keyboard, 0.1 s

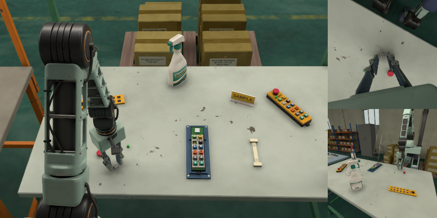R -205 1053 733, 0 100 0, -78 0 -63, 29. Base. Camera 1085, -2 73 68, 100 3 0

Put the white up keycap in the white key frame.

> x20
